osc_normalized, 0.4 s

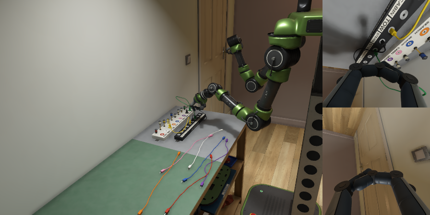R 538 -508 1213, 57 -63 -53, 78 62 9, 0, tips 0 -17 145, 12 -21 97, -12 20 147. L 609 7 913, 36 -32 -88, 86 48 19, 0, tips 0 17 145, 12 21 97, -12 -20 147. Base. Camera -52 1500 1624, 50 -78 -39, -85 -52 -7

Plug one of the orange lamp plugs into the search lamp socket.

[0.000, 0.000, 0.000, 0.000, 0.000, 0.000, 1.00, 0.000, 0.000, 0.000, 0.000, 0.000, 0.000, 0.000, 0.000, 0.000, -0.059, 0.207, 0.278, -0.352, 0.008, 0.295, 1.00, 0.000, 0.000, 0.000, 0.000, 0.000, 0.000, 0.000, 0.000, 0.000, 0.000, 0.000, 0.000]
